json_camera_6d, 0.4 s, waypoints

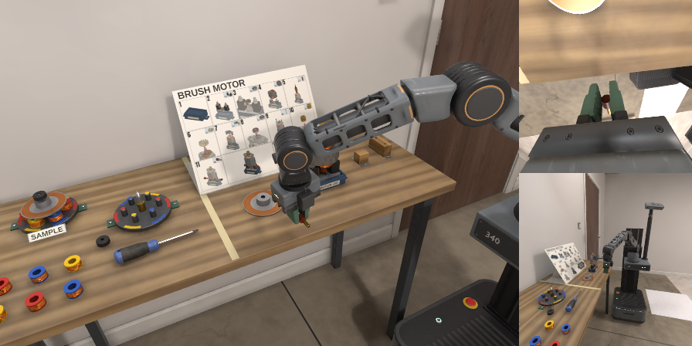R 88 92 855, 12 74 66, 86 -41 31, 15. Base. Camera 634, -6 -83 -56
{"arm": {"position": [0.088, 0.092, 0.855], "rotation": [-0.501, -0.531, 0.683, 0.857, -0.413, 0.308], "gripper": 0.015}, "base": [0.000, 0.000, 0.000]}

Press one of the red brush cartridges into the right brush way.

{"arm": {"position": [0.110, 0.070, 0.873], "rotation": [-0.771, -0.484, 0.415, 0.622, -0.712, 0.326], "gripper": 0.000}, "base": [0.000, 0.000, 0.001]}
